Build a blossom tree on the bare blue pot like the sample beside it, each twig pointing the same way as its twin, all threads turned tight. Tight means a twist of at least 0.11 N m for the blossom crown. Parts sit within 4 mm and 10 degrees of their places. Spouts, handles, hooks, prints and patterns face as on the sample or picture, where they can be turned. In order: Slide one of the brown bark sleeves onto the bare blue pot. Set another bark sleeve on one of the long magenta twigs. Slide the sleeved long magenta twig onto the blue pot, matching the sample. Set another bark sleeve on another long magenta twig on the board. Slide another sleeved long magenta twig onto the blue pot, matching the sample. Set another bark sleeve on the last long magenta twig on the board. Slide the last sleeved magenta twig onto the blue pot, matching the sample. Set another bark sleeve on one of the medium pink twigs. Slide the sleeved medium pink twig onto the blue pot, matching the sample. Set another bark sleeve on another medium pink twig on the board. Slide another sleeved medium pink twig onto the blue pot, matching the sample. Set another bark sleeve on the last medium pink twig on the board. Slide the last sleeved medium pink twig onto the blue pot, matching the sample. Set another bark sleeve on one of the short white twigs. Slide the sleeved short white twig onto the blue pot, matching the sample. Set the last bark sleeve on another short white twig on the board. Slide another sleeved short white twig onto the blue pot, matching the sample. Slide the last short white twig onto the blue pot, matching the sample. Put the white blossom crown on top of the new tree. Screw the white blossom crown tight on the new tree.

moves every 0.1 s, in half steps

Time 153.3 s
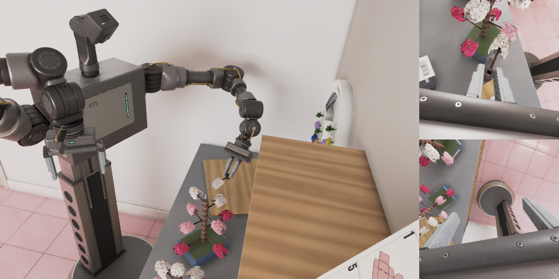C534 R418642418500600500404500472110e358568398 L524710506461575446419500559017e530644601

L452420409498498500509
L449434402500496500500
L448448398500496500497
L448468400
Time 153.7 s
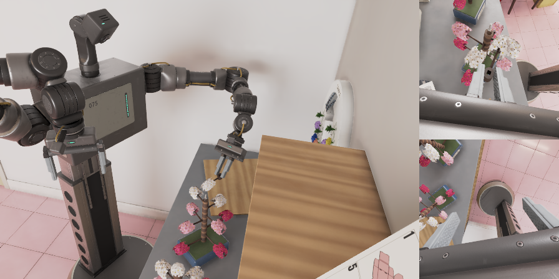C534 R418642418500600500404500472110e358568398 L514696486462575445418500557017e534640586

L452484407498498500500
L464496431500496500509
L477500458e502496458
L489500482
